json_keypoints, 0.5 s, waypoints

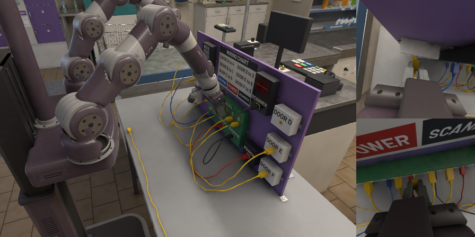R 582 -36 1020, 42 0 -91, 0 -100 0, 16. L 586 296 1152, 42 -1 -91, -1 -100 0, 16. Base. Camera 109 -747 1537, 31 78 -55, 93 -37 0
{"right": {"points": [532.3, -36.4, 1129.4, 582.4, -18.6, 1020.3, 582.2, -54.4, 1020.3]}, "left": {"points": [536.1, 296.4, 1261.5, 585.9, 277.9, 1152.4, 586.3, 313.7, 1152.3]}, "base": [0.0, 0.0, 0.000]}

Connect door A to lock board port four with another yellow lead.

{"right": {"points": [553.7, -36.5, 1130.5, 604.5, -26.5, 1021.7, 604.3, -46.9, 1021.7]}, "left": {"points": [559.0, 296.7, 1262.6, 609.3, 286.2, 1153.7, 609.5, 306.4, 1153.7]}, "base": [-0.3, 0.0, 0.000]}
